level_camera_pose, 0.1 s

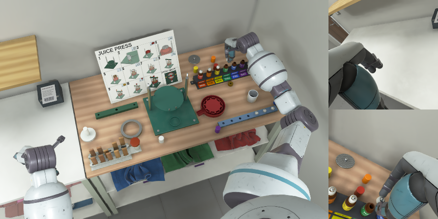R 340 1255 1136, 0 100 0, -18 0 98, 4, tips 21 40 153, 24 73 155, 9 56 79. L -511 1115 449, 0 100 0, 91 0 -41, 119, tips 21 14 152, 30 -130 154, 6 -130 154. Base. Camera 1406, -1 84 54, 100 1 0
R585814534500600500482500598004t500500500i500500500m500500500 L372779362500600500591500459119t500500500i500500500m500500500 B500500500

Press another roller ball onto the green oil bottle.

R585814534500600500482500598000t501511497i502488496m500499501
